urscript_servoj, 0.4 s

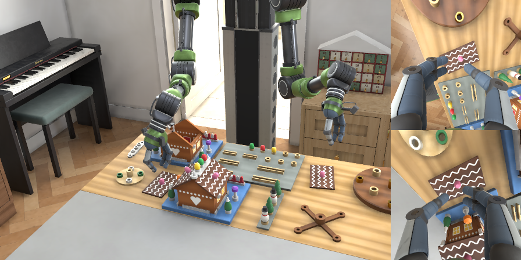R joints -16 36 64 -26 -69 -137, 719 -80 87, 0 0 -100, -92 40 0, 25, tips 0 -22 146, 12 21 147, -12 20 147. L joints 45 4 120 36 -90 126, 448 490 149, 17 12 -98, 95 -29 12, 30, tips 0 24 145, 12 -23 146, -12 -24 147. Torso joints 607. Base. Camera 1863 635 951, -79 -39 -48, -41 91 -7
servoj([-0.2869, 0.6298, 1.1201, -0.4617, -1.2128, -2.3963]) # right
rq_move(204) # right
set_thumb([0.000, -0.022, 0.146]) # right
set_index([0.012, 0.021, 0.147]) # right
set_middle([-0.012, 0.020, 0.147]) # right
servoj([0.7844, 0.0729, 2.0979, 0.6266, -1.5688, 2.2068]) # left
rq_move(194) # left
set_thumb([0.000, 0.024, 0.145]) # left
set_index([0.012, -0.023, 0.146]) # left
set_middle([-0.012, -0.024, 0.147]) # left
set_torso([0.607])
set_base([0.000, 0.000, 0.0000])

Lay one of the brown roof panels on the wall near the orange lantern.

servoj([-0.2873, 0.6313, 1.1337, -0.4596, -1.2257, -2.4025]) # right
servoj([0.7827, 0.0804, 2.1070, 0.6257, -1.5818, 2.2177]) # left
set_index([0.012, -0.022, 0.146]) # left
set_torso([0.567])
set_base([0.000, 0.000, -0.0002])
